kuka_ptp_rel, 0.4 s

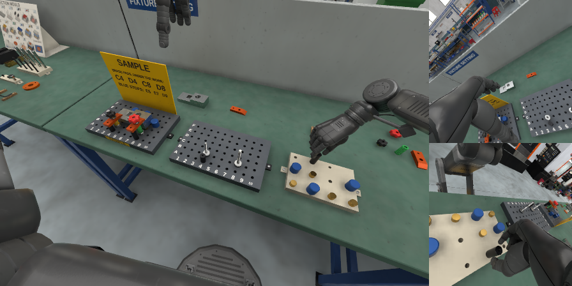R joints 89 45 -101 68 130 -85 -102, 477 -261 73, 0 0 -100, -50 87 0, 18, tips 15 24 124, 15 70 125, 6 43 74, -10 40 66, -22 39 59. L joints 120 42 -72 103 87 -104 60, 430 165 429, 0 0 -100, -100 0 0, 96, tips 15 12 123, 21 -106 124, 4 -106 125, -13 -107 122, -28 -104 102. Torso joints 337. Base. Head 12 50. Camera 75 15 544, 62 13 -77, 20 -98 0

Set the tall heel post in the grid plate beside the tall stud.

R: PTP_REL {A1 -0.26, A2 -0.24, A3 -0.80, A4 -0.43, A5 0.33, A6 0.60, A7 -0.72}
R: GRIP(17.3)
L: PTP_REL {A1 -0.14, A2 0.05, A3 -0.06, A4 0.11, A5 -0.07, A6 0.11, A7 0.05}
SET_torso({t1 1.0})
